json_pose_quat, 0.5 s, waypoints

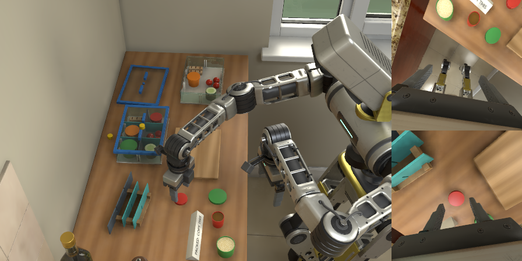R 588 -97 49, 0 -1 -100, -71 -70 0, 59. L 353 48 171, 0 0 -100, 0 -100 0, 110. Base. Camera 760 838 1305, -16 -67 -72, -97 26 -2
{"right": {"position": [0.588, -0.097, 0.049], "rotation": [0.002, 0.923, -0.384, 0.002], "gripper": 0.059}, "left": {"position": [0.353, 0.048, 0.171], "rotation": [0.000, -1.000, 0.000, 0.000], "gripper": 0.110}, "base": [0.000, 0.000, 0.000]}

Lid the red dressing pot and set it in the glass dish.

{"right": {"position": [0.589, -0.096, 0.014], "rotation": [0.001, 0.923, -0.384, 0.003]}, "left": {"position": [0.353, 0.047, 0.171]}}
